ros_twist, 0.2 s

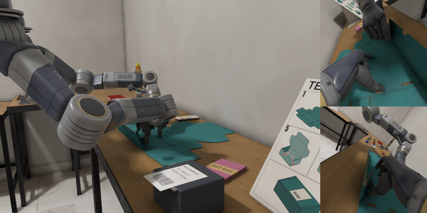R 476 -37 790, -6 41 -91, 5 91 41, 29, tips 16 17 107, 16 78 107, 7 43 74, -10 40 66, -22 39 60. L 560 50 773, -18 -4 -98, -14 99 -1, 67, tips 16 10 123, 15 -101 125, 6 -44 75, -10 -40 66, -21 -39 60. Base. Camera 188 -967 1095, 36 91 -20, 93 -37 -3

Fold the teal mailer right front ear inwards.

right_twist: {linear: {x: 0.000, y: 0.000, z: 0.000}, angular: {x: 0.00, y: 0.00, z: 0.00}}
right_gripper: {position: 0.030}
right_thumb: {thumb_x: 0.004, thumb_y: -0.006, thumb_z: 0.000}
right_index: {index_x: 0.000, index_y: 0.000, index_z: 0.000}
right_middle: {middle_x: 0.000, middle_y: 0.000, middle_z: 0.000}
right_ring: {ring_x: 0.000, ring_y: 0.000, ring_z: 0.000}
right_little: {little_x: 0.000, little_y: 0.000, little_z: 0.000}
left_twist: {linear: {x: 0.000, y: 0.000, z: 0.000}, angular: {x: 0.00, y: 0.00, z: 0.00}}
left_gripper: {position: 0.052}
left_thumb: {thumb_x: 0.000, thumb_y: 0.000, thumb_z: 0.000}
left_index: {index_x: 0.000, index_y: 0.000, index_z: 0.000}
left_middle: {middle_x: 0.000, middle_y: 0.000, middle_z: 0.000}
left_ring: {ring_x: 0.000, ring_y: 0.000, ring_z: 0.000}
left_little: {little_x: 0.000, little_y: 0.000, little_z: 0.000}
cmd_vel: {linear: {x: 0.000, y: 0.000}, angular: {z: 0.00}}
